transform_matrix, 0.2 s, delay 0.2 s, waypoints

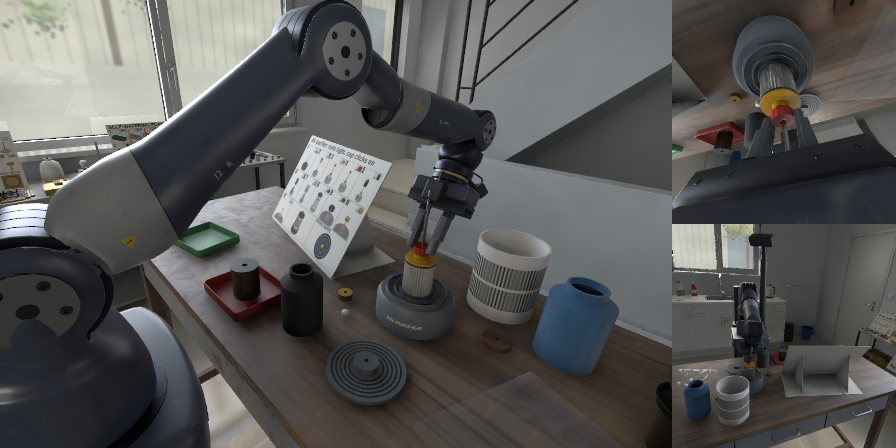R 582 -54 161, -47 -2 -88, 5 -100 0, 30. Base. Camera 104 -372 438, 59 70 -40, 77 -64 3
matrix: 0.880 0.049 -0.472 0.582 0.044 -0.999 -0.023 -0.054 -0.473 0.000 -0.881 0.161; gripper: 0.030
base: 0.000 0.000 0.000

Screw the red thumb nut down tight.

matrix: 0.685 -0.627 -0.371 0.581 -0.554 -0.779 0.293 -0.054 -0.473 0.005 -0.881 0.161; gripper: 0.000
base: 0.001 0.000 0.000
